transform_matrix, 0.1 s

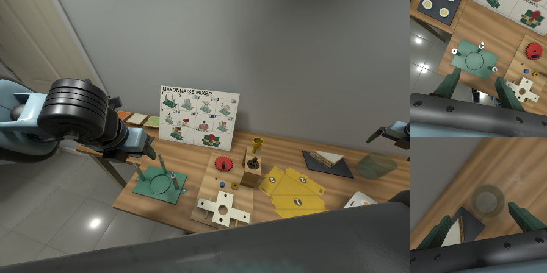R 355 -789 165, 17 -34 -92, -87 -49 1, 110. L 375 141 267, 34 -6 -94, -19 -98 0, 68. Base. Head -8 44. Camera 104 -12 579, 71 -10 -70, -14 -99 0
right matrix: 0.454 -0.874 0.173 0.355 -0.806 -0.486 -0.339 -0.789 0.380 0.014 -0.925 0.165; gripper: 0.110
left matrix: 0.923 -0.187 0.336 0.375 -0.176 -0.982 -0.063 0.141 0.342 -0.001 -0.940 0.267; gripper: 0.068
base: 0.000 0.000 0.000
head: -0.141 0.768

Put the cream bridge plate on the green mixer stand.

right matrix: 0.451 -0.878 0.163 0.352 -0.807 -0.478 -0.346 -0.821 0.382 0.025 -0.924 0.150
left matrix: 0.923 -0.186 0.336 0.375 -0.176 -0.982 -0.062 0.141 0.341 -0.001 -0.940 0.267
head: -0.140 0.767
